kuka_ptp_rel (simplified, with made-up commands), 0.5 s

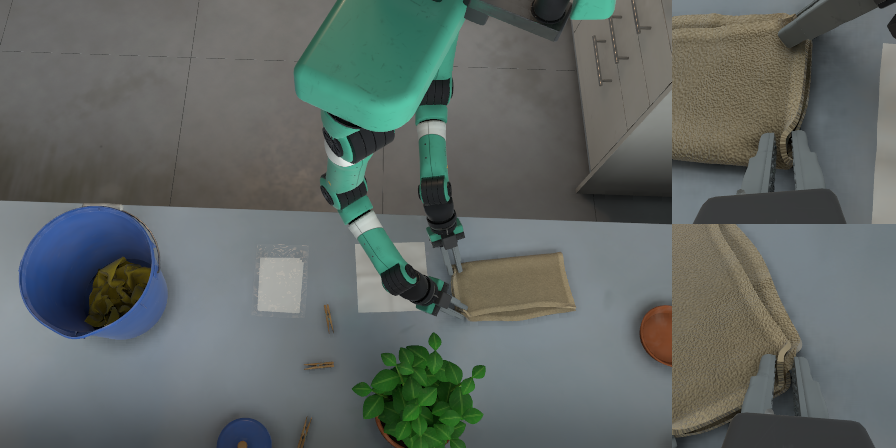R joints 29 -13 89 41 -49 -48, 327 -244 17, 68 19 -71, 6 -98 -21, 13. L joints -61 10 70 -22 -49 22, 271 -151 17, 50 -33 -80, -71 -68 -17, 12. Torso joints 225. Base. Camera 199 -688 1491, -16 32 -93, 89 46 1

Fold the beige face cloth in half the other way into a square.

R: PTP_REL {A1 1.00, A2 0.38, A3 -0.05, A4 1.23, A5 -1.85, A6 -0.86}
R: GRIP(6.1)
L: PTP_REL {A1 -0.11, A2 -0.11, A3 0.86, A4 -0.15, A5 -0.95, A6 -0.25}
L: GRIP(6.2)
